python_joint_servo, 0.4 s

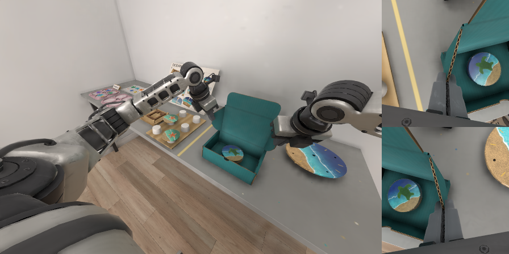R joints 98 24 -94 96 75 -72 53, 526 -23 165, 44 16 -88, 38 -92 2, 2. L joints 63 47 -45 98 68 -88 7, 546 228 164, 41 -23 -88, -52 -85 -2, 2. Torso joints 342. Base. Camera 113 48 450, 67 44 -59, 55 -83 0
right.servo_j([1.715, 0.418, -1.640, 1.681, 1.307, -1.253, 0.927])
right.gripper.move(0.002)
left.servo_j([1.093, 0.812, -0.782, 1.704, 1.193, -1.540, 0.123])
left.gripper.move(0.002)
torso.move(0.342)
base.move(0.000, 0.000, 0.000)

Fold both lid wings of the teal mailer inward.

right.servo_j([1.733, 0.245, -1.739, 1.778, 1.029, -1.431, 1.619])
right.gripper.move(0.000)
left.servo_j([0.959, 0.835, -0.812, 2.026, 0.825, -1.514, 0.746])
left.gripper.move(0.000)
torso.move(0.340)
